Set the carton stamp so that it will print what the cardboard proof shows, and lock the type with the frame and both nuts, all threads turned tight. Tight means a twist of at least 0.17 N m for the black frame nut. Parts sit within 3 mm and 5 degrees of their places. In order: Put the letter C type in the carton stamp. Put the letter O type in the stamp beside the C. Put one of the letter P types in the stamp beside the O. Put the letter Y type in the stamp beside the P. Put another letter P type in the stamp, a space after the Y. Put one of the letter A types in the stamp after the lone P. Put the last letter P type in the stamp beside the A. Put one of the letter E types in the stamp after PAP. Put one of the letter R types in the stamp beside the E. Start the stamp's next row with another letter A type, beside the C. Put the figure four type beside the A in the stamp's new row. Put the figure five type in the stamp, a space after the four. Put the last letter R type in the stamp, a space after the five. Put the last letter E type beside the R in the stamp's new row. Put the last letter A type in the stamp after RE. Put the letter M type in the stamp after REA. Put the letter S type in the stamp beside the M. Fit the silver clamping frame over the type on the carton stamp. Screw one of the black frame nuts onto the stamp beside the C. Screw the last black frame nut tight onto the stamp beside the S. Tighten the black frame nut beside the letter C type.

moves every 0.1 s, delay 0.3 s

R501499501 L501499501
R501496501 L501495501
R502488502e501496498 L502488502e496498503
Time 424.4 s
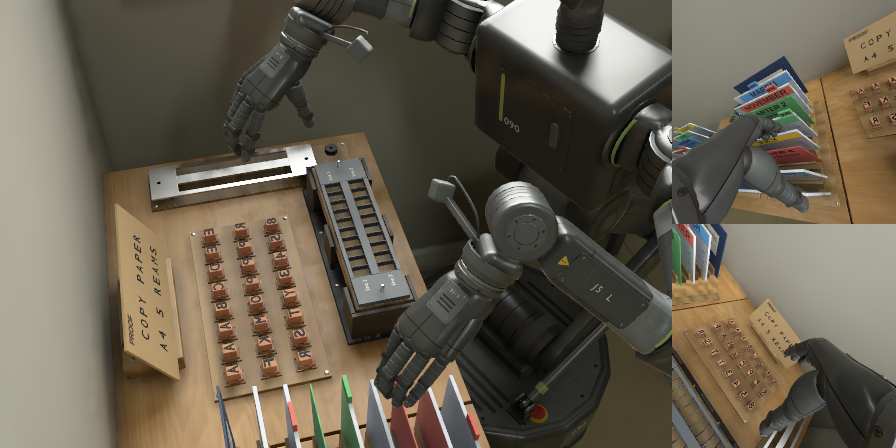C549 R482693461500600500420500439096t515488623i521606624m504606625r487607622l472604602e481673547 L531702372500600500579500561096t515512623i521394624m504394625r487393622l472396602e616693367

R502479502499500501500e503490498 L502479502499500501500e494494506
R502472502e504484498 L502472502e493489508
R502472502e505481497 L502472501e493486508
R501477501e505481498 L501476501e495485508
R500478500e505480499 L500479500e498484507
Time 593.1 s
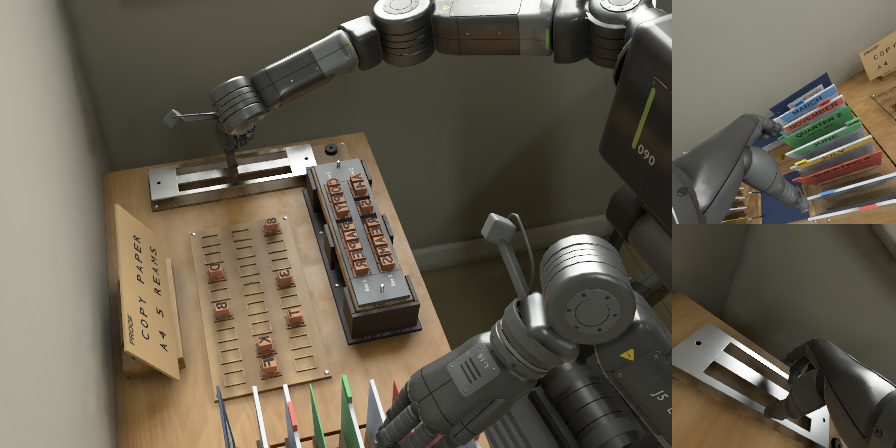C549 R455743503500600500475500597066t515500626i517596627m504565617r488551607l479540588e532681514 L531676337501600500592499538096t515512623i521394624m504394625r487393622l472396602e609677320

Rr501507499l500511495
hold
R501500500t500503501i500495501m500496500r500497500l500499501
R500507499500501500500i500494502m500499500r500495500
R500514499t500508502i500493502m500498500
R500518499t500503501i500499500m500497500
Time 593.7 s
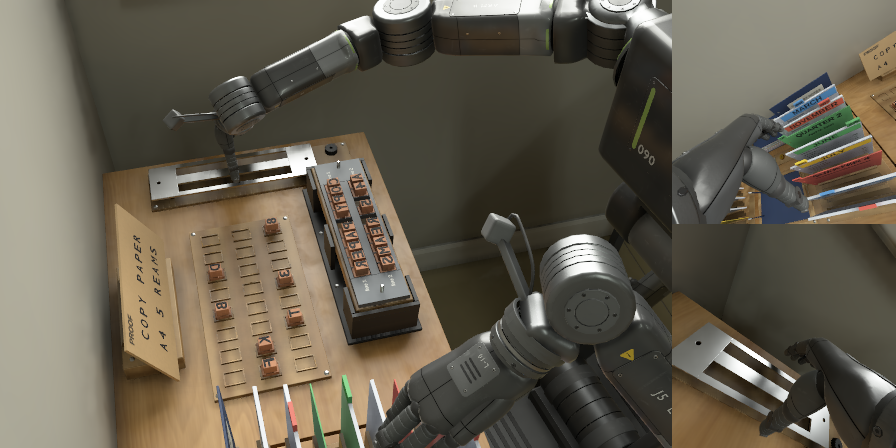C549 R455743503500600500475500597096t515487623i521606624m504606625r488607622l472603603e532681514 L531676337501600500592499538096t515512623i521394624m504394625r487393622l472396602e609677320

R500517500501500501500m500497500
R501515499
R501510500
R501505500i500501500
hold
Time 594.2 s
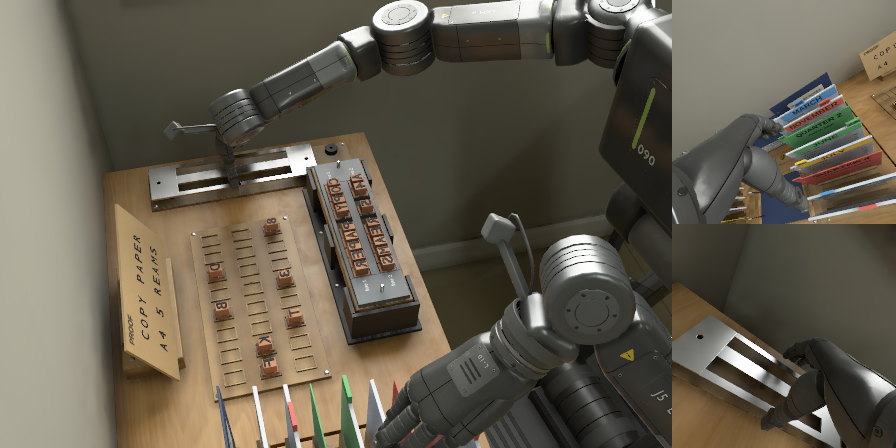C549 R455749503500600500476500597093t515493625i521600625m504602625r488602622l472601604e532684511 L531677337501600500592499538096t515512623i521394624m504394625r487393622l472396602e609677320

hold
Ri500499500m500499500r500501500l500502499
Rt500505500i500494500m500493500r500495500l500498501
Rt500510500m500489500r500489500l501493503
Ri500495500m500495500l501492504
Rt500503499i500495500m500496500r500497500l500494503
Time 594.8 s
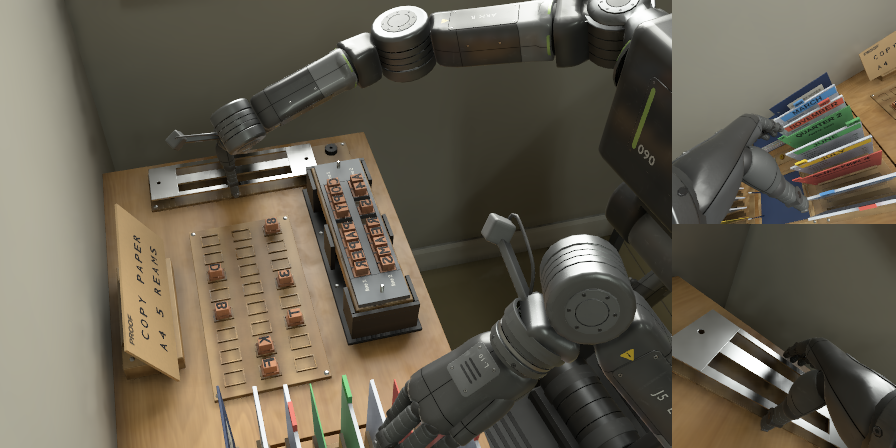C549 R455753503499600500476499597093t515493624i521601625m504601625r488602622l472602604e532686510 L531676337501600500592499538096t515512623i521394624m504394625r487393622l472396602e609677320

Rt500507501i500495501l500495502
Rt501525501i500487501m500492500r500498500
Rt502540497i499481500m500489499r500496500
Rt501536497i499482500
Rt501539496i499480500m500488499r500495500
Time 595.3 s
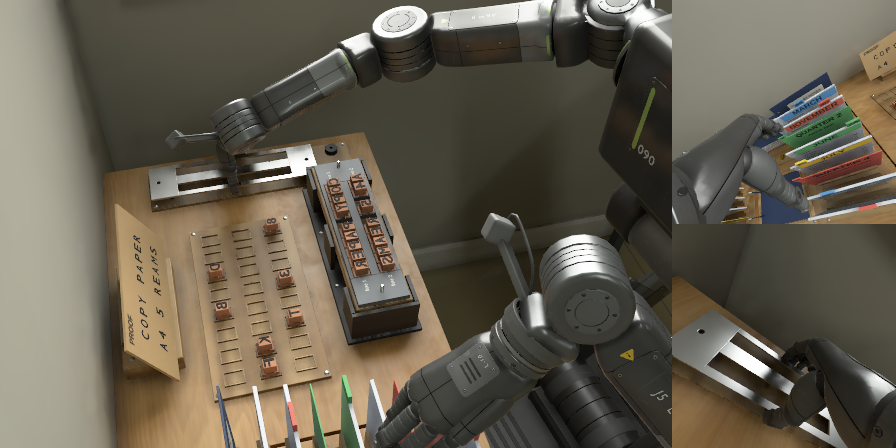C549 R455753503499600500476499597079t515500624i521593626m504593625r488594622l472592608e532686510 L531677337501600500592499538096t515512623i521394624m504394625r487393622l472396602e609677320

Ri500479500
Rt501538496
Ri500480500r500495500
R501496500
R501492500
R501485500
R501479500
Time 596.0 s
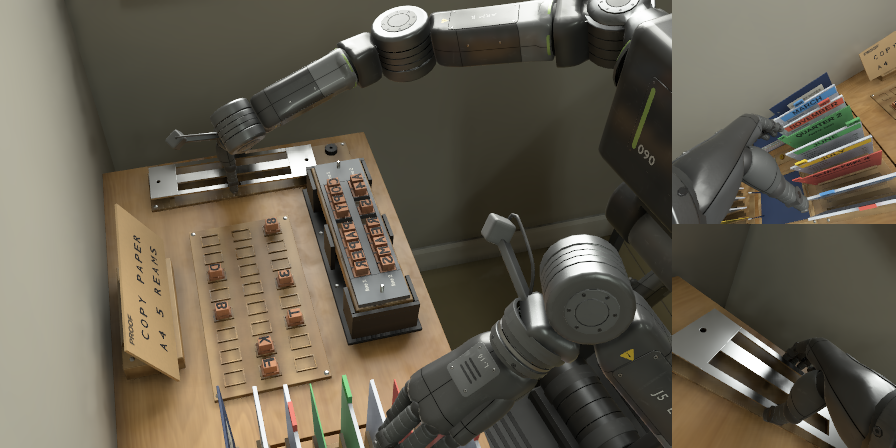C549 R455752503499600500476500597076t516502625i521593626m504593625r487593622l473591609e532685510 L531677337501600500592499538096t515512623i521394624m504394625r487393622l472396602e609677320

R501471500t499538496r501494500
R501466501
R502463500500495500500
R502463499500488500500
R507465496500482499500
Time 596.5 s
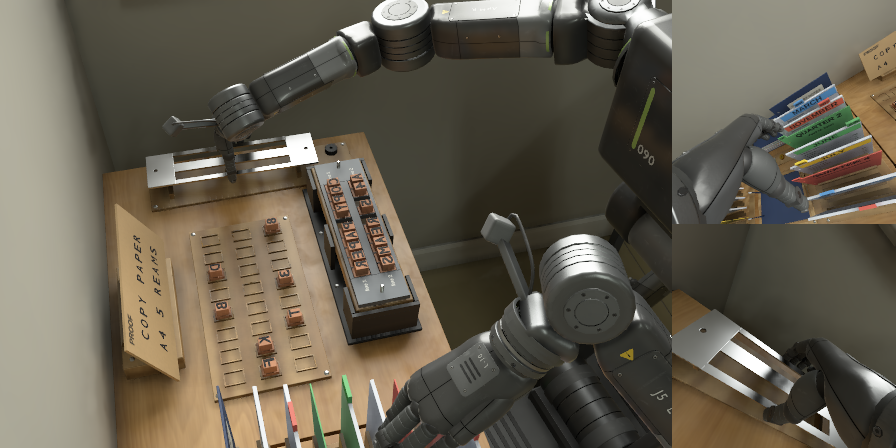C549 R455744503499600500476499597076t516502625i521593626m504593625r487593622l473591609e532682512 L531676337501600500592499538096t515512623i521394624m504394625r487393622l472396602e609677320

R513468491500480499500
R520475485500479500500
R526485480500479500500
R529494477500479500500
R530497476500479499500
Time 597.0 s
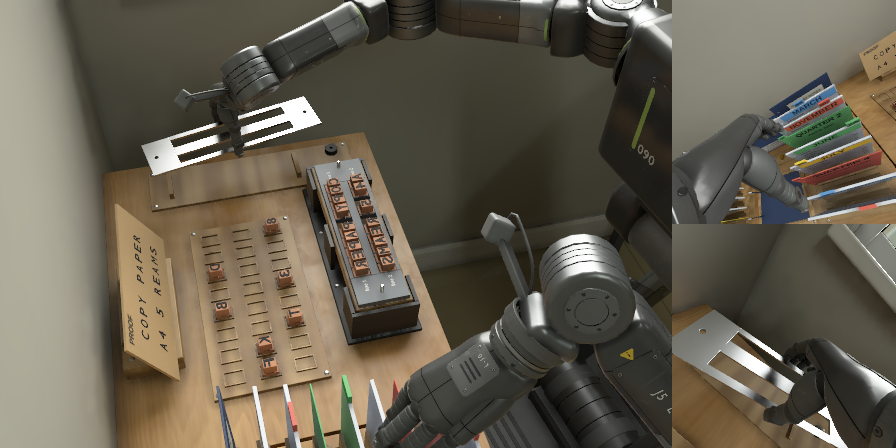C549 R458727501500600500453499588076t515502625i521593626m504593625r488593622l473591609e534675523 L531676337501600500592499538096t515512623i521394624m504394625r487393622l472396602e609677320

R529498476500480499500
R529498476500480499500
R530499476500479500500
R529499477500480500500
R530499477500479500500
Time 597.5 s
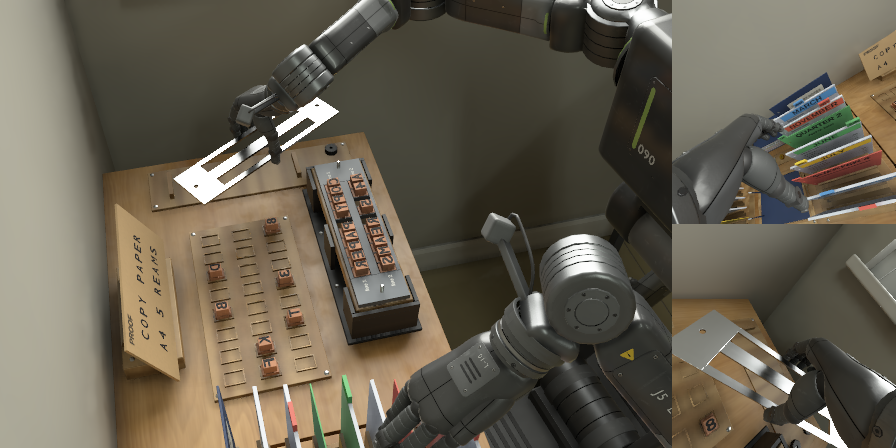C549 R472725490500600501425499566076t515502625i521593626m504593625r488593622l473591609e540673534 L531677337501600500592499538096t515512623i521394624m504394625r487393622l472396602e609677320

R529498477500480500500
R530498476500479500500
R529498477500480499500
R529499477501479499500
R529499477501480500500
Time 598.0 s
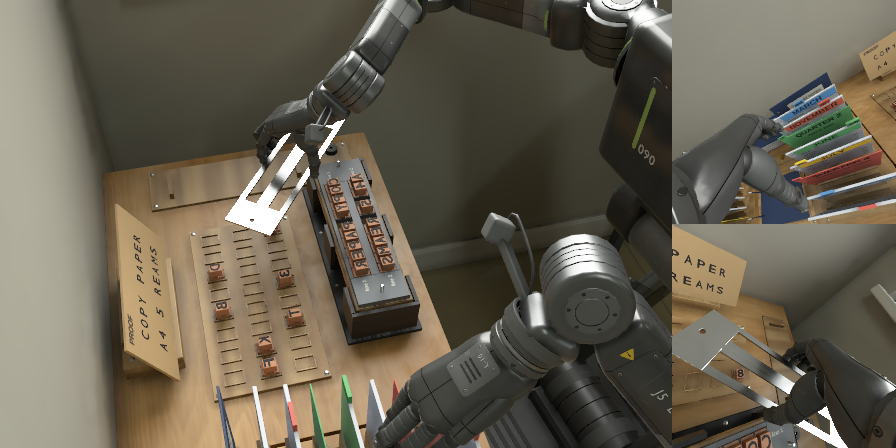C549 R486725479499600501407499536076t515502625i521593626m504593625r488593622l473591609e544673541 L531676337501600500592499538096t515512623i521394624m504394625r487393622l472396602e609677320

R530499476500479500500
R529498476500480500500
R529498477500480500500e501497502
R529498477500479500500e500496500
R526499480500484500500
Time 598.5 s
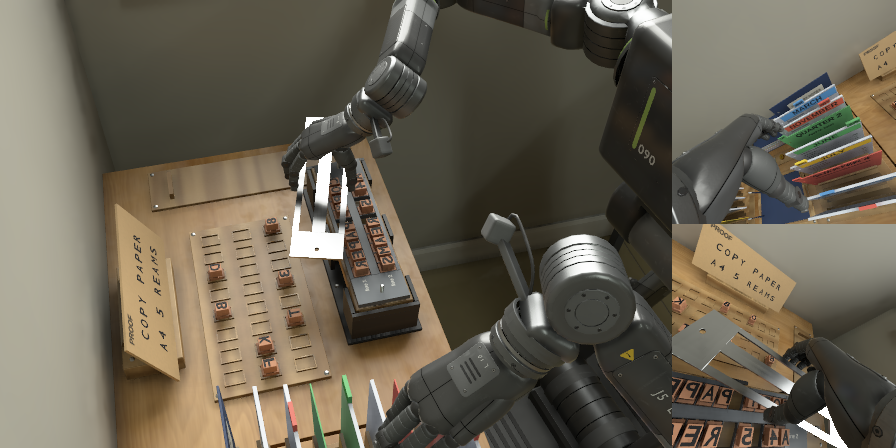C549 R500725467499600502400499500076t515502625i521593626m504593625r488593622l473591609e546673543 L531677337501600500592499538096t515512623i521394624m504394625r487393622l472396602e609677320

R523502482
R517506486
R510511492
R504512496
R502510499
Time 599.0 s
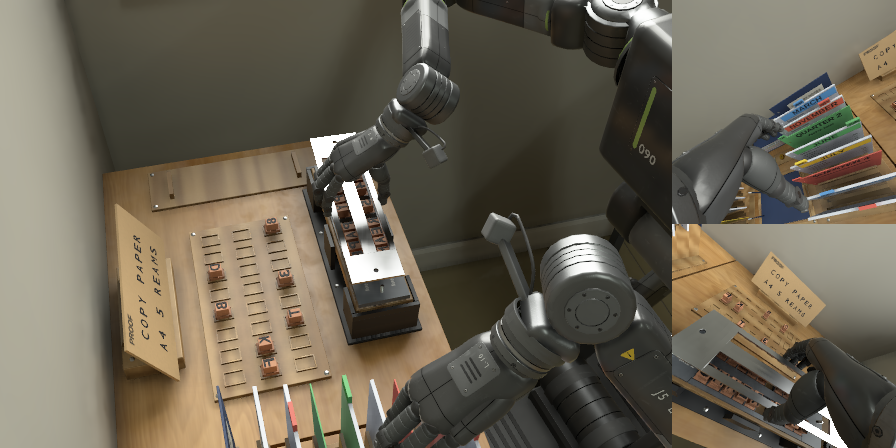C549 R513726457498600502403499476076t515502625i521593626m504593625r488593622l473591609e545673542 L531676337501600500592499538096t515512623i521394624m504394625r487393622l472396602e609677320

R501505500
hold
R501499500
hold
hold
